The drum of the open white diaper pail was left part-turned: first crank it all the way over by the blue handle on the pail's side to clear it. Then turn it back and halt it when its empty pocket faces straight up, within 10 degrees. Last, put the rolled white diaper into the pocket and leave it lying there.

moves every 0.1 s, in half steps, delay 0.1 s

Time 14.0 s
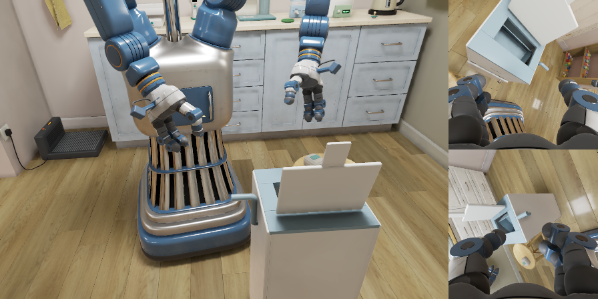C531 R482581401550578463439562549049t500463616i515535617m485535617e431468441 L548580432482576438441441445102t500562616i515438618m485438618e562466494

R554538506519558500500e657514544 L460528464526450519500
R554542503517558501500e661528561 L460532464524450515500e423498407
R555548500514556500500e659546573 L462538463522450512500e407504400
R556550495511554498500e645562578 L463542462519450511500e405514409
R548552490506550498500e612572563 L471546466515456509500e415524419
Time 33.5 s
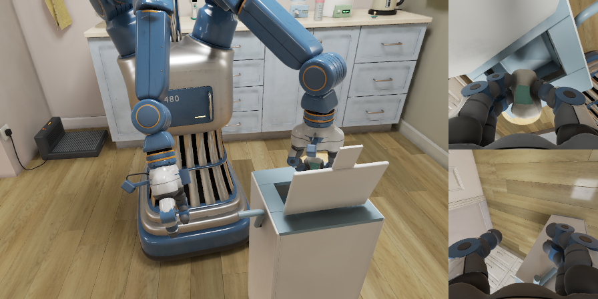C531 R473612367518586452496550587060t500458616i515541617m485541617e462502438 L550599393504600497406505534026t500525616i515477617m484475617e502506443

L500498500
L500500500t500499500i500501500m500502500
L500506500499502498500
L501514502498502497500t500498499
L501530502497502492500
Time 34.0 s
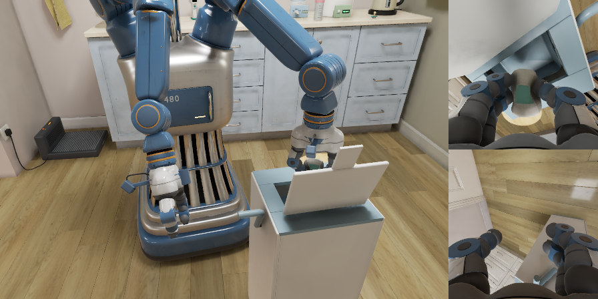C531 R473612367518586452496550587060t500458616i515541617m485541617e462502438 L550601392505600496407506535028t500526616i515477618m484475618e502507443

L502546503495502489500t500498499
L500560504495502492500
L500566507497500495500m500502499
L498568508
L497566507
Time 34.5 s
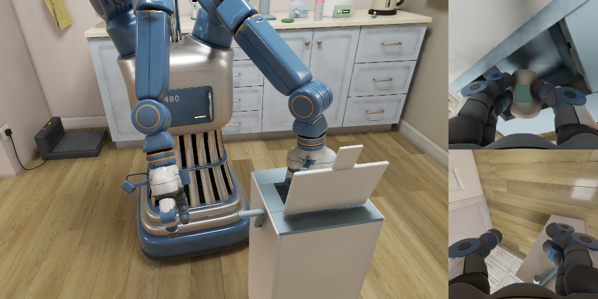C531 R473612367518586452496550587060t500458616i515541617m485541617e462502438 L550617394511599494408513536028t500526616i515476618m484475618e502517442

L499560506e510550501
L499550503e507544503
L501538502t500499500e505536504
L501530502e507528503
L501520502
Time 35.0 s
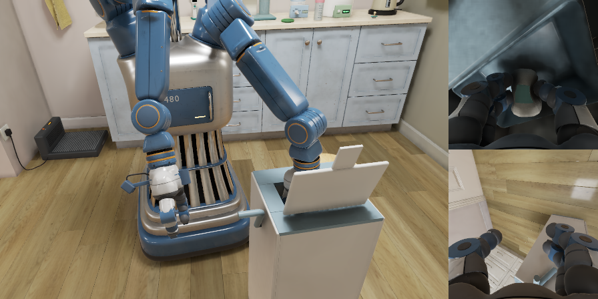C531 R473612367518586452496550587060t500458616i515541617m485541617e462502438 L550631394511599493408513536028t500526616i515476618m484475618e504528443

L498512501i500501499
hold
hold
Li500501500
hold
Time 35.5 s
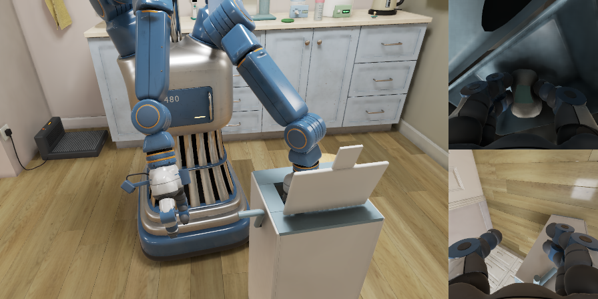C531 R473612367518586452496550587060t500458616i515541617m485541617e462502438 L550632395511599493408513536028t500527616i515476617m484475618e505529443

Lm500501500
Lt500501500i500498500m500498500
Lt500507500i500492500m500493500
Lt500511500i500488500m500489500
Lt500511499i500488499m500490499
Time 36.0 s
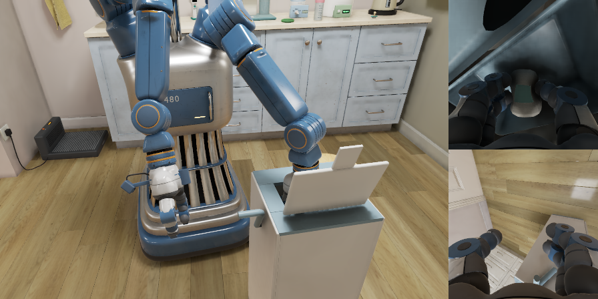C531 R473612367518586452496550587060t500458616i515541617m485541617e462502438 L550632395511599493408513536038t500531616i515471618m484470618e505529443

Li500492500
Lt500503500
Lt500501500
hold
hold
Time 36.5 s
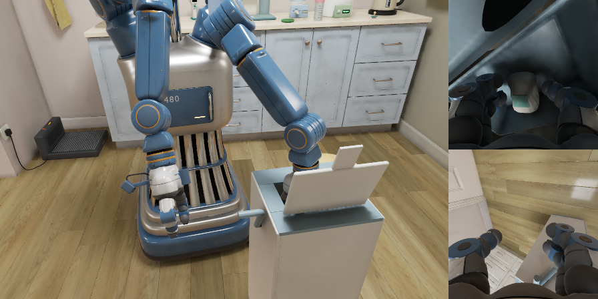C531 R473612367518586452496550587060t500458616i515541617m485541617e462502438 L550632395511599493408513536052t500538616i515464618m484463617e505529443

L501498502
hold
L500496500
L500490500
L500484500
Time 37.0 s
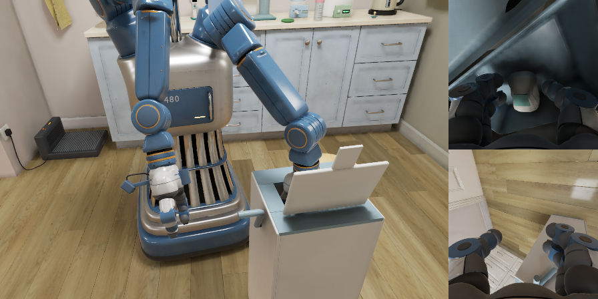C531 R473612367518586452496550587060t500458616i515541617m485541617e462502438 L551631395511599493408513536052t500538616i515464618m484463617e504528443

L498472501
L499458498
L500440496
L501426497
L501416494
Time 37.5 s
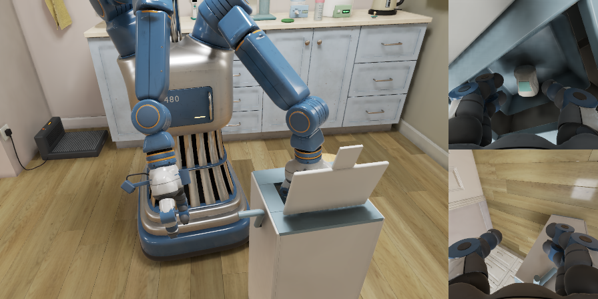C531 R473612367518586452496550587060t500458616i515541617m485541617e462502438 L550618394511599493408513536052t500538616i515464618m484463617e502517442

L500412496e481442503
L494418516
L486428540
L479438559
L477448567e480408527
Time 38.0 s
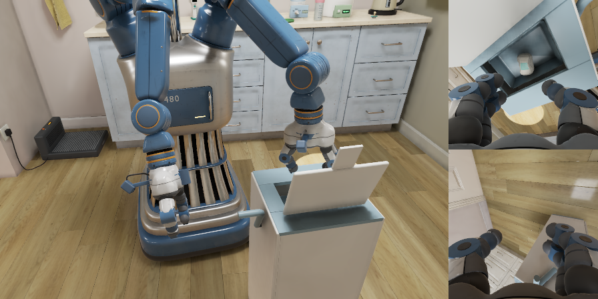C531 R473612367518586452496550587060t500458616i515541617m485541617e462502438 L548597401511599493408513536052t500538616i515464618m484463617e494497445

L477454567
L479458563
L480466551
L484474539
L493482526
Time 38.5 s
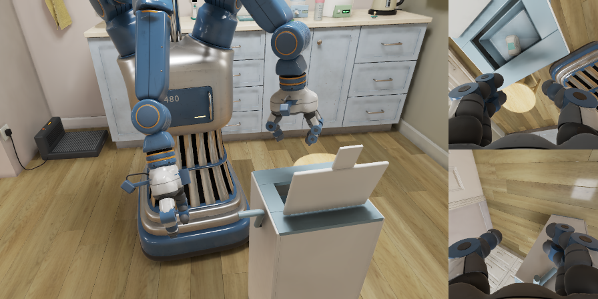C531 R473612367518586452496550587060t500458616i515541617m485541617e462502438 L542587416511599493408513536052t500538616i515464618m484463617e491479453

L496490517
L497496507
hold
hold
hold
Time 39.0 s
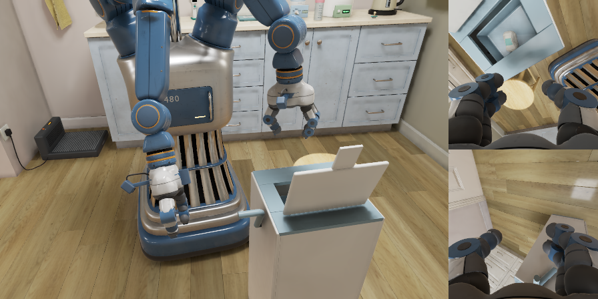C531 R473612367518586452496550587060t500458616i515541617m485541617e462502438 L541585418511599493408513536052t500538616i515464618m484463617e490477454

hold
hold
hold
hold
hold
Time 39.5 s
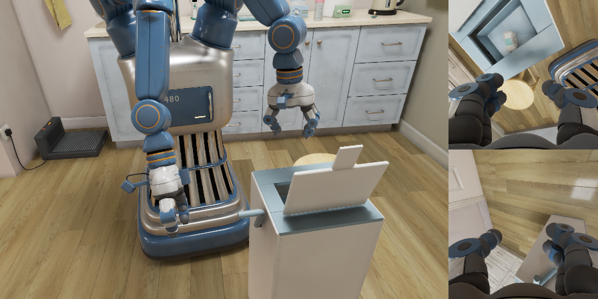C531 R473612367518586452496550587060t500458616i515541617m485541617e462502438 L541585418511599493408513536052t500538616i515464618m484463617e490477454

hold
hold
hold
hold
hold
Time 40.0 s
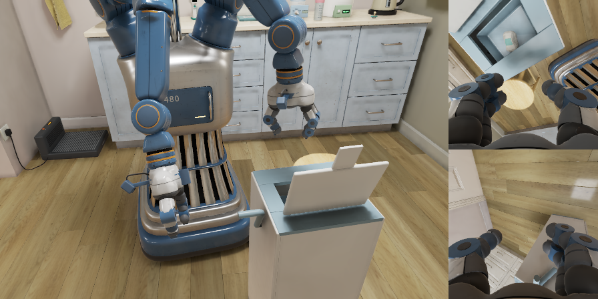C531 R473612367518586452496550587060t500458616i515541617m485541617e462502438 L541585418511599493408513536052t500538616i515464618m484463617e490477454

hold
hold
hold
hold
hold
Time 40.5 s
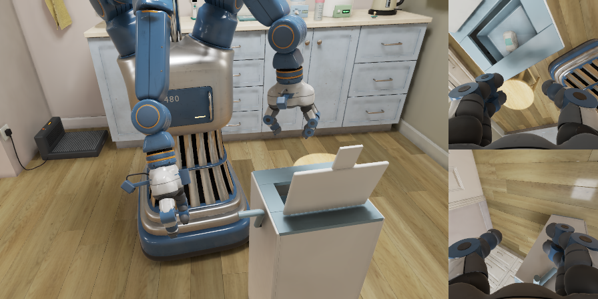C531 R473612367518586452496550587060t500458616i515541617m485541617e462502438 L541585418511599493408513536052t500538616i515464618m484463617e490477454

done
